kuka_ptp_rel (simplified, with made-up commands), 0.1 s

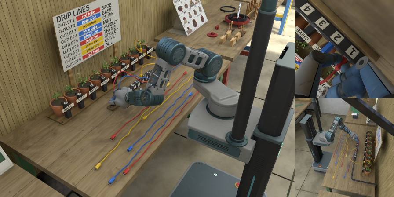R joints 31 -102 53 109 62 6 -22, 596 150 63, 85 -24 -47, 24 97 -7, 3, tips 0 -21 159, -17 0 123, 0 2 149, 23 0 94. Torso joints 551. Base. Camera -228 1054 916, 46 -68 -58, -83 -55 -1

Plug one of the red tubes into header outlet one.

PTP_REL {A1 0.01, A2 0.00, A3 0.04, A4 0.03, A5 -0.02, A6 -0.03, A7 0.06}
GRIP(0.0)
